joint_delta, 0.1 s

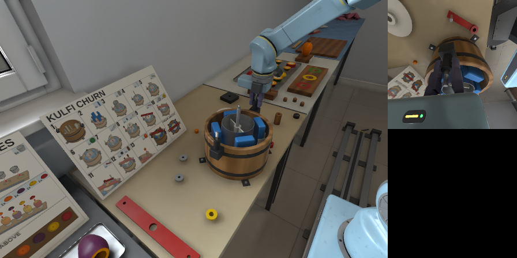R joints 53 29 33 107 -36 58 -115, 478 -230 166, 0 -1 -100, -100 0 0, 18. Torso joints 473. Base. Camera 243 393 564, 52 -59 -62, -78 -62 -6

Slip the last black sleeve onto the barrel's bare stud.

R500500500501500499501510 B500500500
